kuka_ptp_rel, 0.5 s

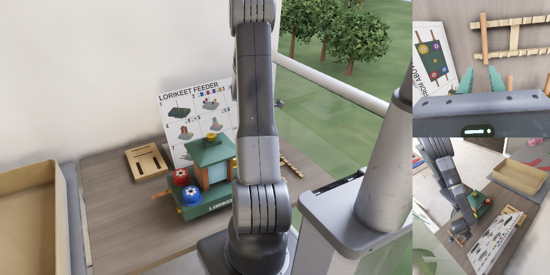R joints 25 43 93 -1 44 67, 463 -261 82, 0 -1 -100, -100 2 0, 30. Torso joints 470. Base. Camera -294 258 738, 76 -31 -57, -41 -91 -6

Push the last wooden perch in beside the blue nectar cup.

PTP_REL {A1 3.96, A2 2.30, A3 -1.72, A4 1.02, A5 -0.38, A6 -4.82}
